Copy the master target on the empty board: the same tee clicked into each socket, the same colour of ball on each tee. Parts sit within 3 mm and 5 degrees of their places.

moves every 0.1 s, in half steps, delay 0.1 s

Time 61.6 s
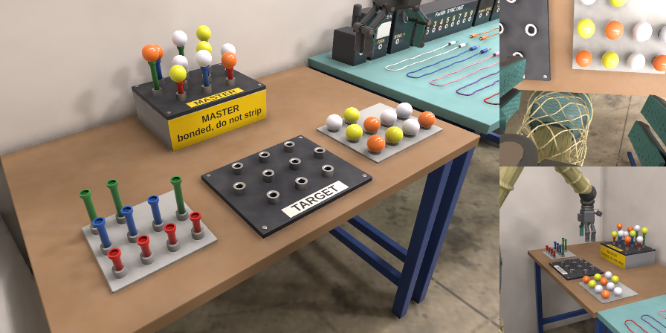C534 R568561455500600500594500535112e666447413

hold
B500500504
B500500515
B500500529
R496500498 B500500543
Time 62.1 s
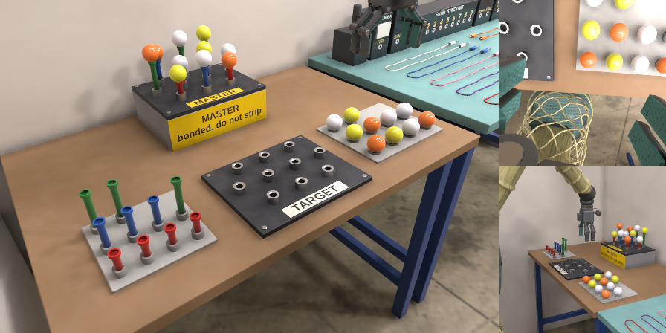C534 R564561453500600500592500538112e664447414

R496500498 B500500555
R496500498 B500500565
B500500571
R498500498 B500500574
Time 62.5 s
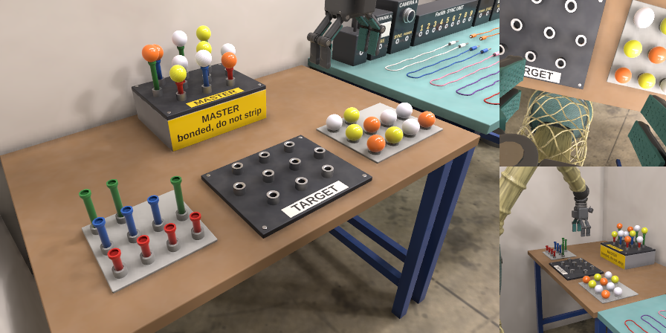C534 R539561441500600500585500553112e646447419

B500500573
B500500569
B500500563
B500500553
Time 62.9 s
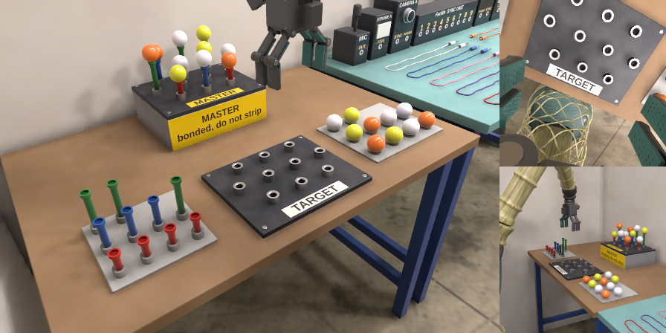C534 R512562420501600500571500570112e621447421

B500500541
R502498502 B500500527
B500500512
R504500504
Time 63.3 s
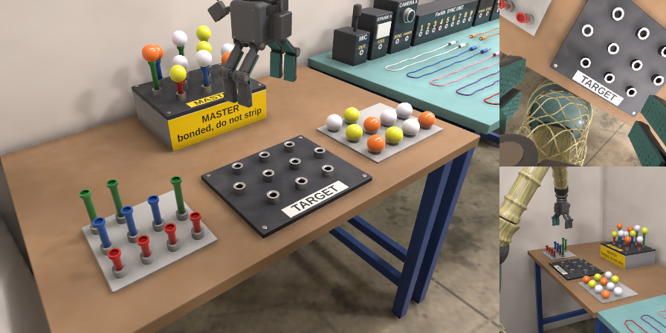C534 R500561408501600500563500577112e606447420

hold
hold
hold
R488496497500506500460
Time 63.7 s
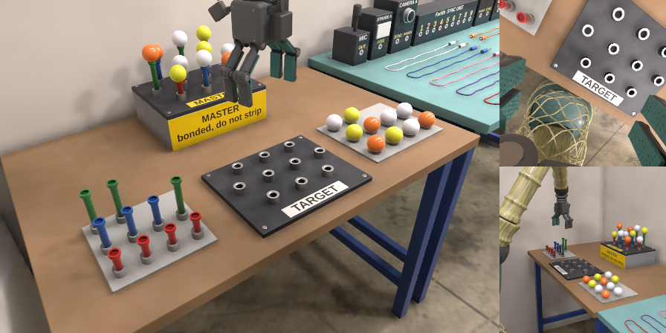C534 R501562408500600500563500577112e606447420

R473496495500512500460
R449514490500512500460
R426538484500512500460
R414554483500514500465
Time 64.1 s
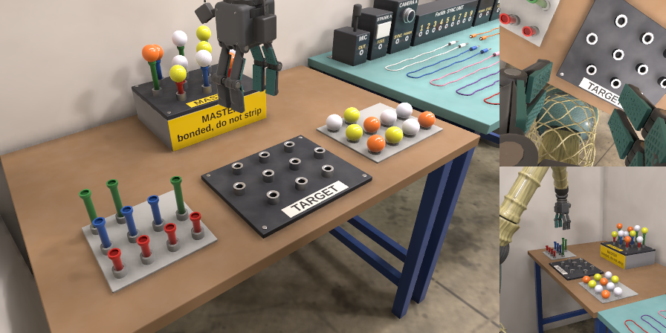C534 R493563407500600500569500572065e601448418

R414560483500514500500e405540480
R416562483500512502500e408544484
R418562485500512502500e411546480
R424560484500514502500e419546477
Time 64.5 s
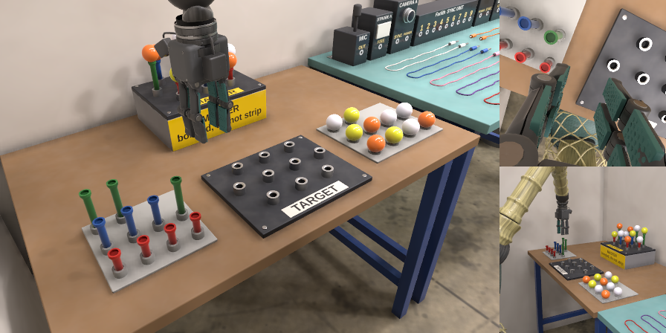C534 R474576404501600499576500565040e580456414

R432556483500514502500e431544479
R449546490500512502500e446534482
R463538494500512502500e460526484
R477526496e477516490
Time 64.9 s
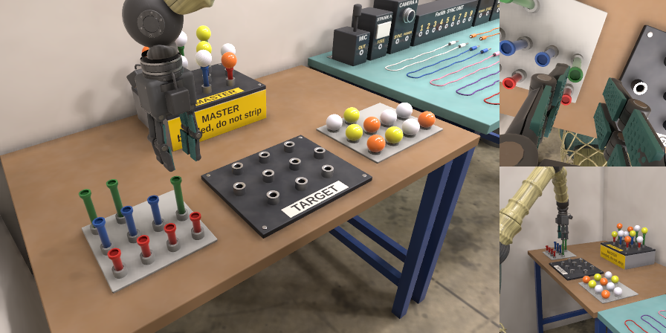C534 R461587401501600499582499558040e564465410

R492518497e488510497
R498508500e496502500
R500502500
hold
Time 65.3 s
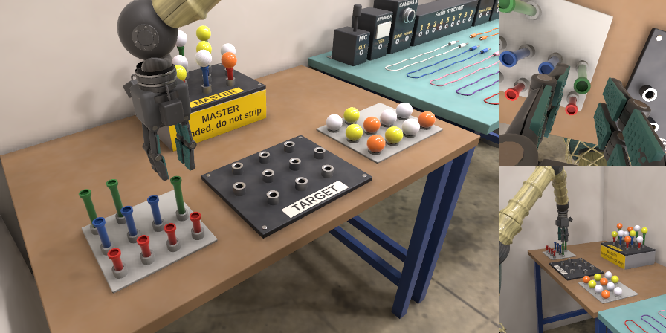C534 R459591401501600499583500556040e560468408

hold
R500514500
R500528498
R500540498
R502540498e486516504
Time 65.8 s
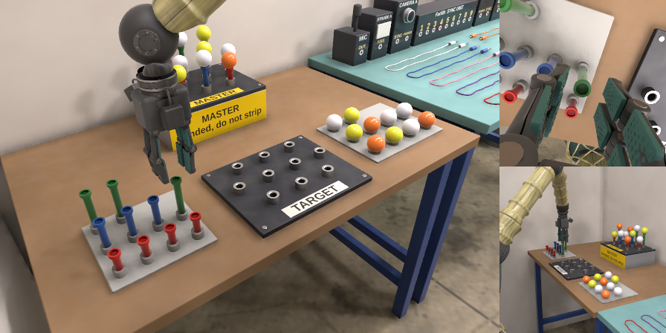C534 R459594401500600500583500556040e559469408

R502532498e490514503
R502518500e494508501
R500508500e498502500
hold
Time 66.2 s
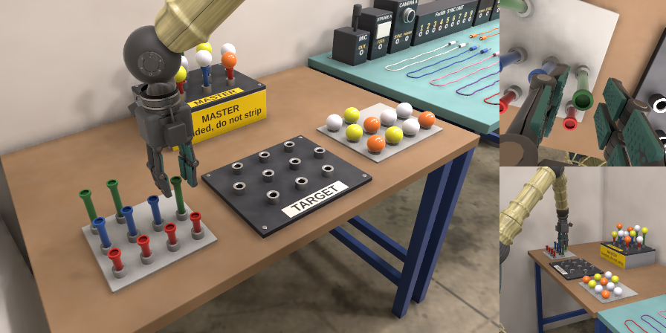C534 R459601401501600499583500556040e557472409

hold
R500500498500502500461
hold
hold
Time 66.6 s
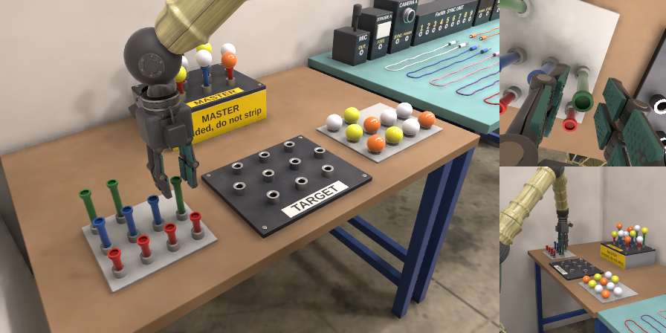C534 R459601400500600499583500555038e556472409

hold
hold
hold
R500484500
R502468502
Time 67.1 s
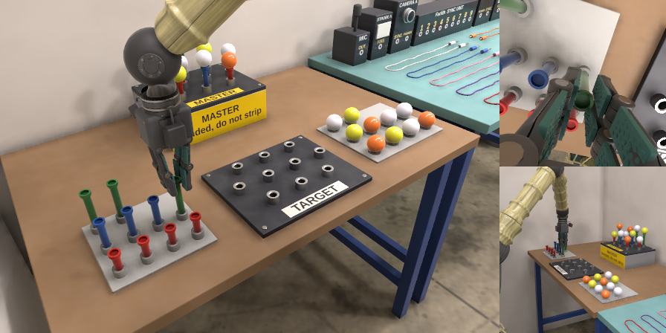C534 R459601400500600499583500555017e556472408

R504452504e523480504
R511446509e529476507
R529456529e542472519
R552474551e552472532
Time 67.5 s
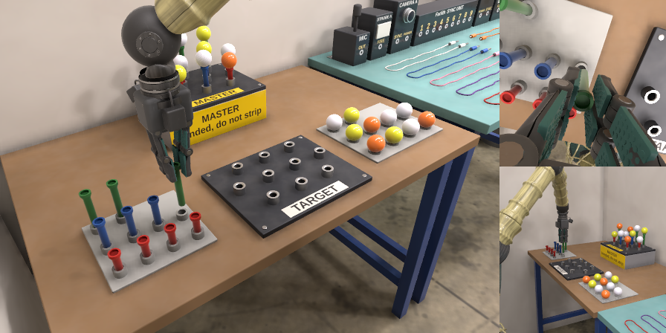C534 R460592401500600500583500555017e561468409

R566486567500500500500e561474544
R572492572e563478545
R575494574e563480545
R574496572e563482543
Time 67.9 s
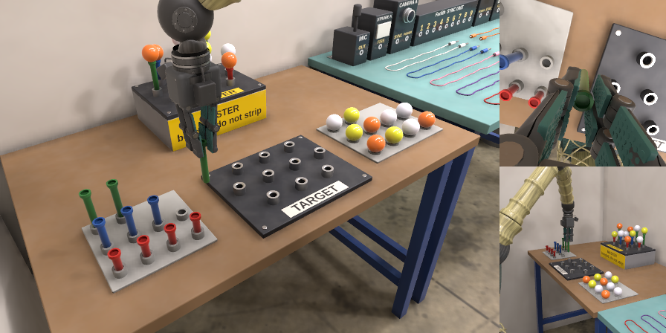C534 R474588414499600500583501555017e574462417

R573496574e563486541
R575498574e565488541
R575496574e567490539
R572496572e566492537
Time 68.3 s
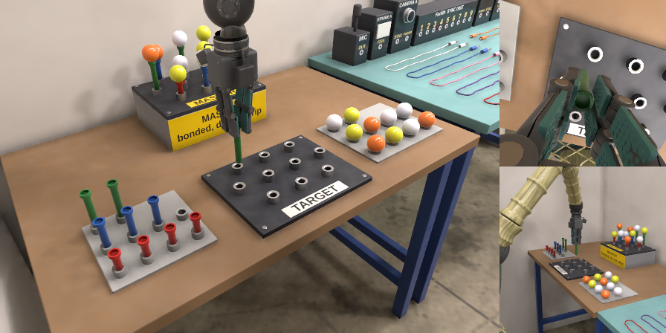C534 R490587430500600499583501555017e588459426

R572498572e564494537
R570498573e564496535
R566500565e558498532
R558504556e551502527
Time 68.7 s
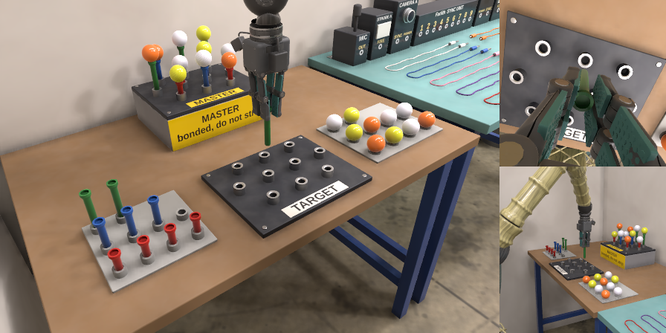C534 R506587446500600499583501555017e603458435

R545506545e538502520
R534510532e526504515
R520512520e511504509
R509512511e503504506
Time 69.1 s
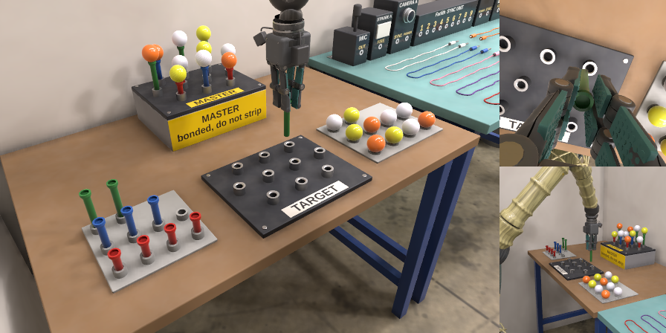C534 R517588456500600499583501555017e612458440

Re498502502
R502502500
hold
R500500498
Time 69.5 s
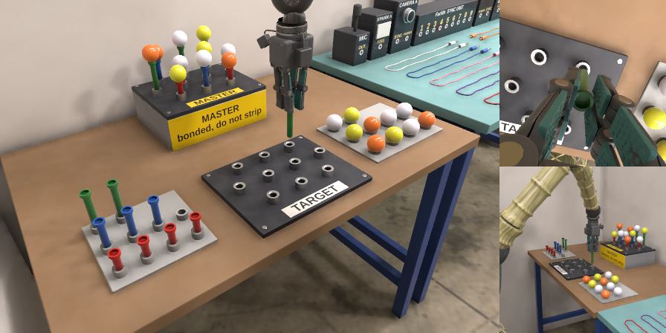C534 R518590457500600500583500555017e613459441

hold
hold
R498514498
R496528498
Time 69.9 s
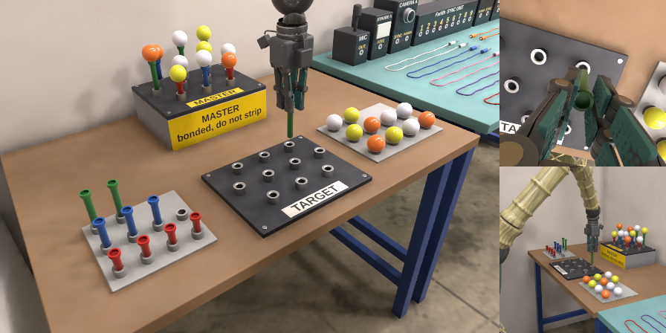C534 R518590457500600500583500555017e613459440

R496534500
R498532500
R502532500
R502530500e487512508
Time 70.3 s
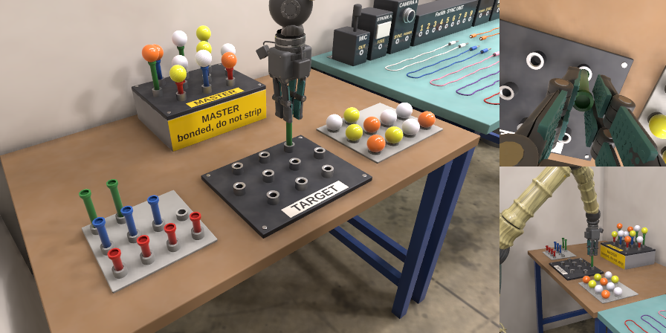C534 R518597457500600499583500555017e608461442

R500524500e491510507
R500522500e490510505
R500520500e492508503
R498514500e496504502
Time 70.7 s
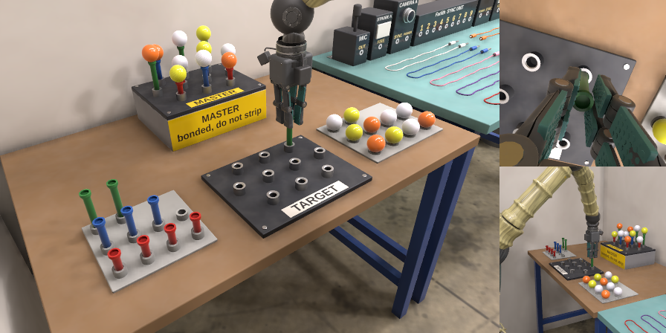C534 R518599457500600500583500555017e607462442

R498504500
R498496500
R498494498
hold
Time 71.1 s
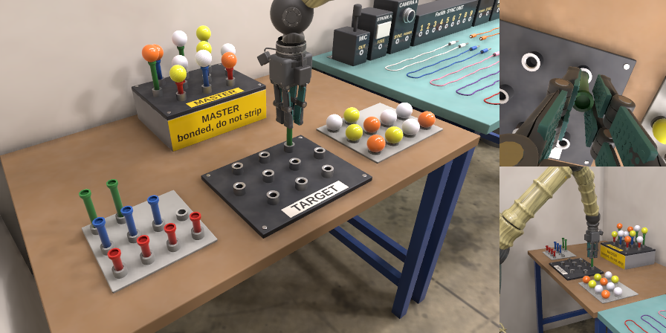C534 R518599457500600499583500555017e608462442

hold
R498498500500500500511
R498500500500500500522
hold
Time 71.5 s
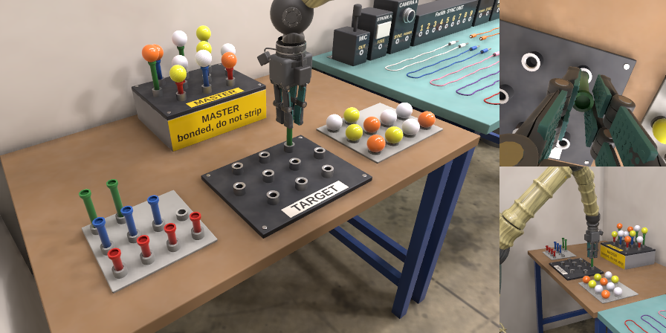C534 R518599457500600500583500555020e607462442

hold
R500500498
R500498498
R500484500
R500466500
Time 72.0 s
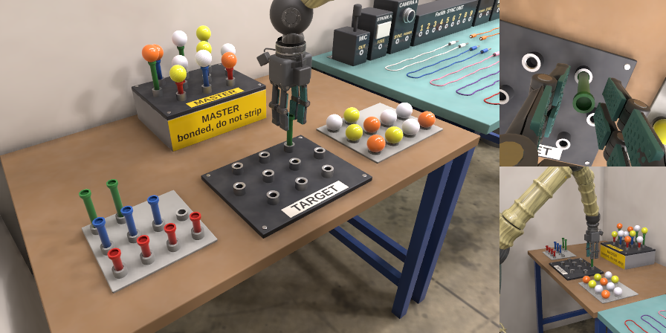C534 R518600457500600499583500555039e607462442

R495444494e525482489
R485432488e521480486
R461440472e493484477
R435458455e461492472
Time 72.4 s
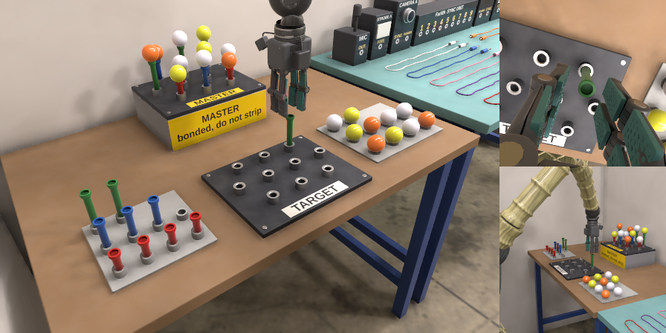C534 R516589456500600500583500555039e611459440

R417480445e436500469
R415494443e428506470
R415500441e426512470
R413502441e426516470
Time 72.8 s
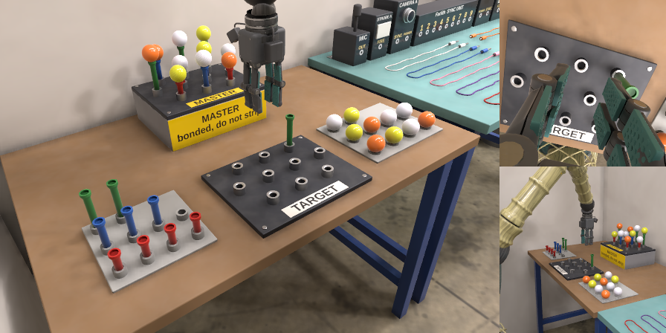C534 R500583446501600500583500555039e600458433

R411504439e424518466
R411506437e424520466
R411504439e428522466
R413504441e430526464
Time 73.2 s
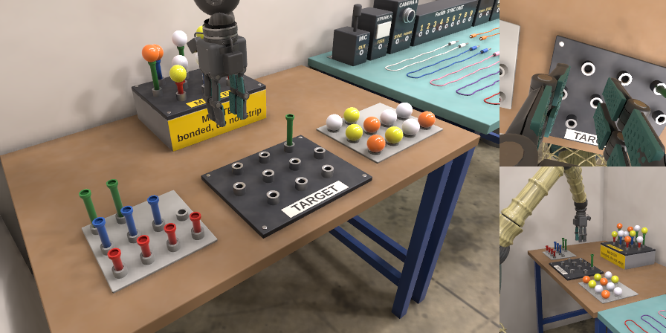C534 R481584433501600500583499555039e583462426

R413504441e432528463
R413504439e431530461
R413504441e431534459
R413504441e433538459
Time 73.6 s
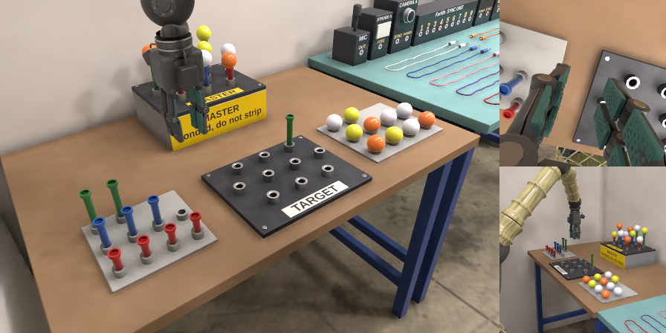C534 R462585421501600500583499555039e567468418

R413506441e435542459
R415508443e435544457
R424510448e441544460
R433514455e448544466
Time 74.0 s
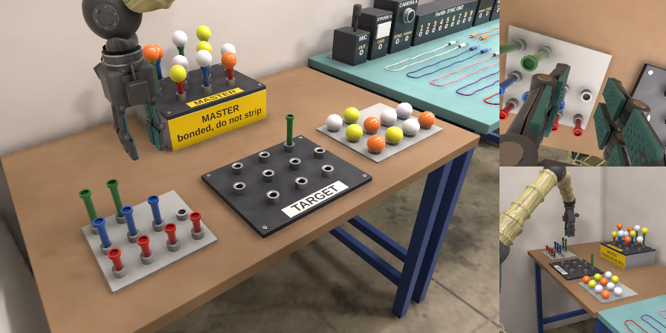C534 R443586408501600500583499555039e552478409

R448522466
R463524476
R480522486
R491516495
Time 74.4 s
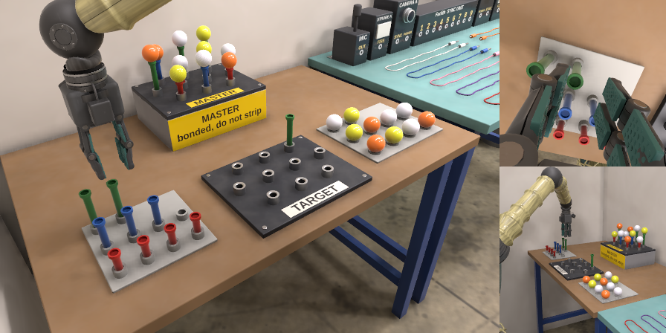C534 R431590401501600500583499555039e542486403

R500510498
hold
hold
hold
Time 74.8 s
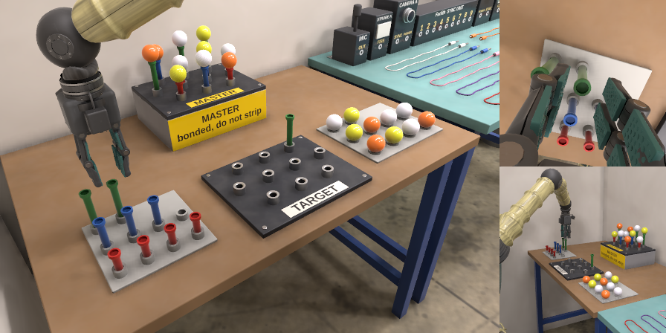C534 R430592400500600500583500555039e541488402

R500510500
R500524500
R500534500
R500534500
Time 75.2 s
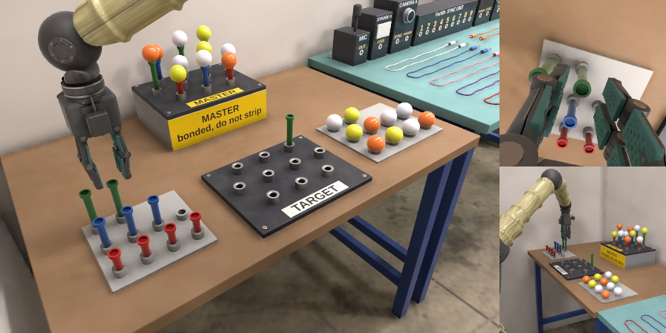C534 R430595400500600500583500555039e540489403

R500526500
R500516500
hold
hold
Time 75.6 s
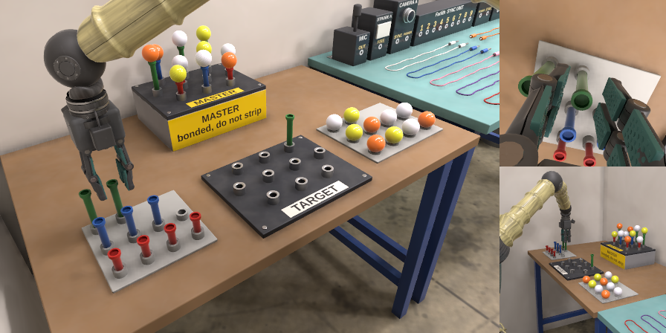C534 R430601400500600500583500555039e539491403

R500498498500500500461
hold
hold
hold
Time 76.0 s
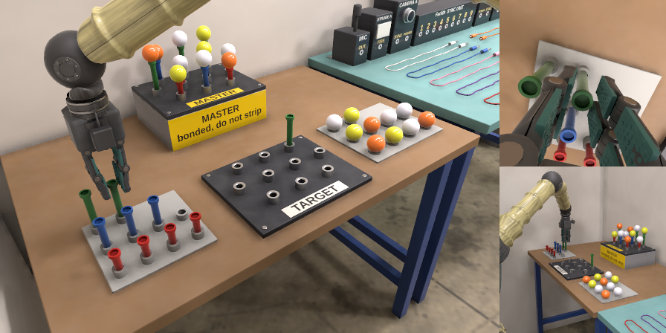C534 R430601400500600500583500555018e539491403

hold
hold
R500484500
R502466500
R506450503e517478506
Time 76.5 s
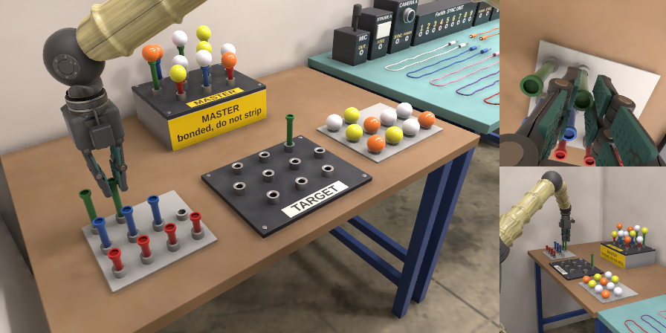C534 R429599400500600500583500555017e539491402

R515448508
R541458528
R567474543
R583486555
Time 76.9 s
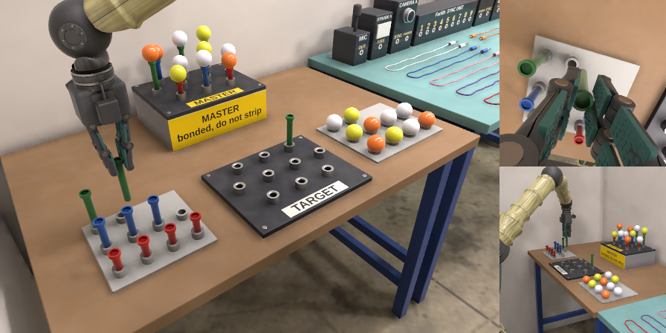C534 R436589404500600500583500555017e545484404

R589494561e568454551
R591498560e568458553
R591498560e568460547
R589496561e569464543
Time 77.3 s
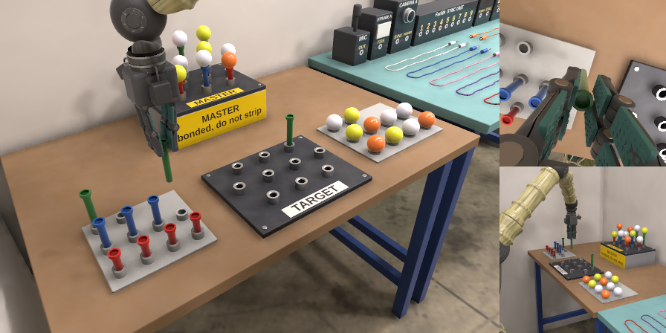C534 R455588416500600500583501555017e559473414

R589498561e569468541
R589498561e571470540
R591498560e573472538
R591498558e573476538
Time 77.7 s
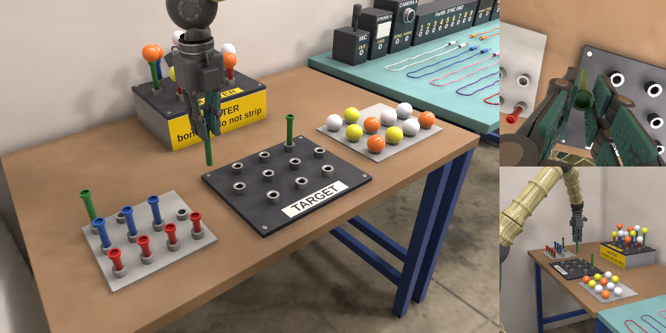C534 R475588429500600499583501555017e575465423

R589500559e572478534
R580502553e564484531
R572504548e557488528
R557508538e545492521
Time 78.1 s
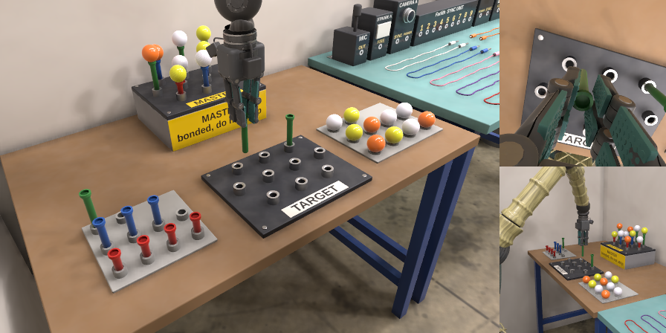C534 R493588441500600499583501555017e590461431

R543512529e530498517
R526514517e515500510
R513512509502500500500e505502506
R504506504e500502502
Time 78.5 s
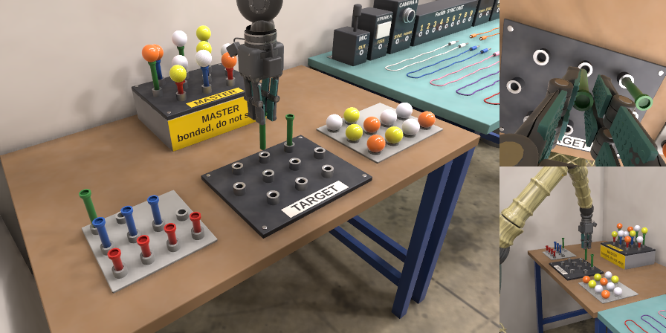C534 R502591446500600499583500555017e598460435

R502502502
R500500500
hold
hold
R500498498
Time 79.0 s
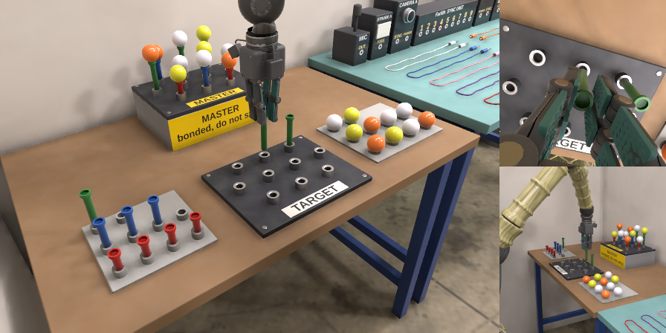C534 R502591446500600500583500555017e598460435

R500498498
R500498496
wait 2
R500498500
hold
R500504500
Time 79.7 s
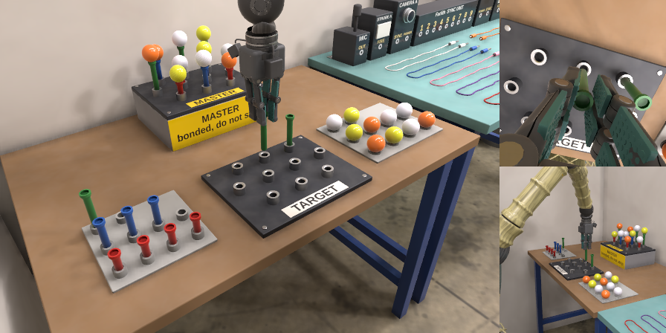C534 R502591446500600500583500555017e598460435

R500514502
R500524504
R500530502
R500532500
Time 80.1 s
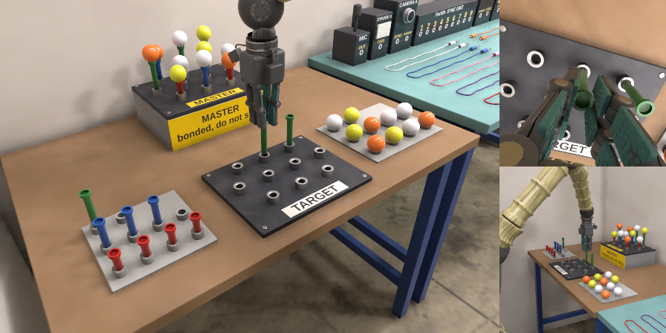C534 R502595447500600500583500555017e597461435

R500530498
R500526498
R500522500
hold
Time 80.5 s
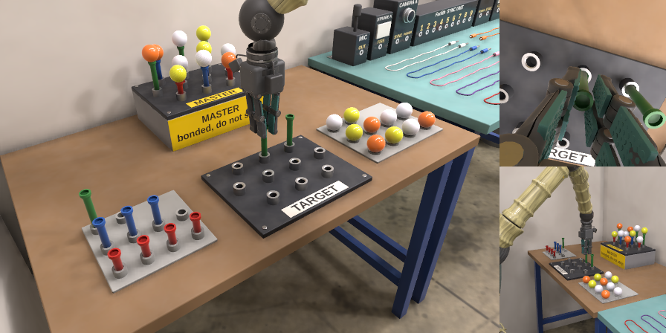C534 R502599446500600500583500555017e594463436

R500516500
R500510500
R500500500
R500496500
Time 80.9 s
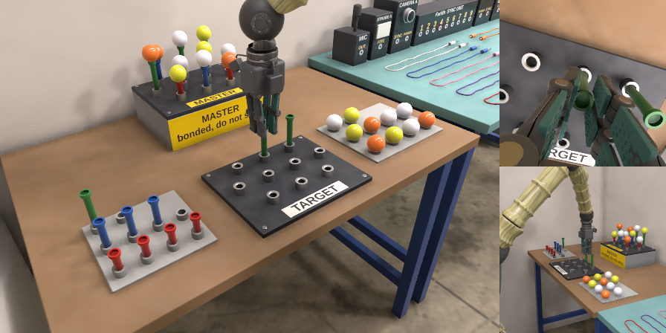C534 R502599446500600500583500555017e594463436

R500494500
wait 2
R500496500500500500511
R500498500500500500522
hold
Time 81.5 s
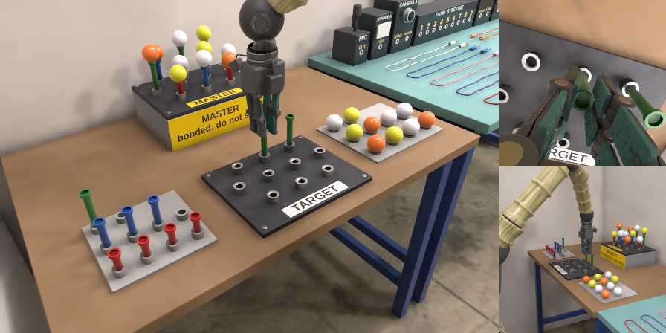C534 R502599446500600500583500555018e594463436

R500502500
hold
R500498498
R500484498e510498503
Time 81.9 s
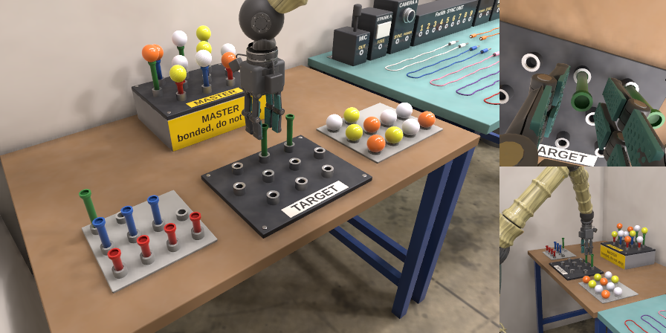C534 R502599447500600500583500555039e594463436

R500466498
R493448495
R483440488
R456452469
